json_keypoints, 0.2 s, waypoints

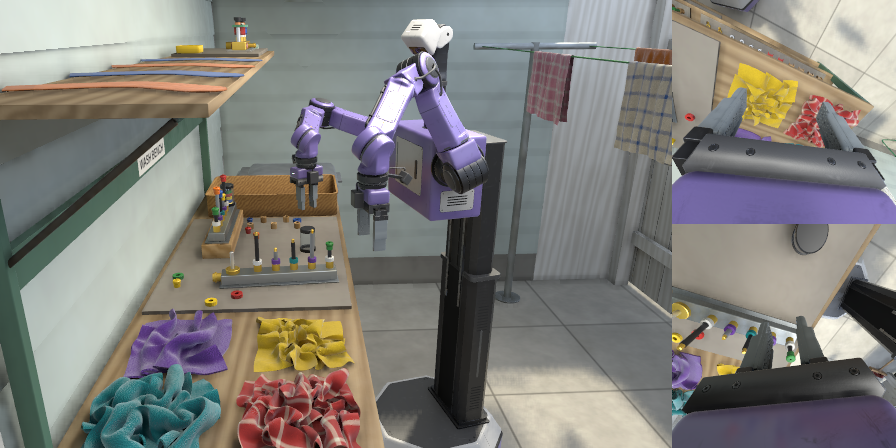R 431 -93 216, 0 1 -100, -94 -34 0, 33. L 405 426 291, 0 0 -100, 0 100 0, 94. Base. Camera 823 1552 749, -27 -90 -33, -96 28 0
{"right": {"points": [430.6, -94.1, 336.1, 455.9, -84.4, 216.2, 405.7, -102.3, 215.9]}, "left": {"points": [404.5, 426.3, 410.8, 404.6, 483.2, 290.7, 404.5, 369.2, 290.8]}, "base": [0.0, 0.0, 0.000]}

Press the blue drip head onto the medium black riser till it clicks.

{"right": {"points": [444.0, -143.4, 336.0, 470.7, -139.4, 216.1, 418.0, -147.5, 215.9]}, "left": {"points": [404.7, 425.9, 410.7, 404.8, 483.0, 290.8, 404.7, 369.0, 290.7]}}
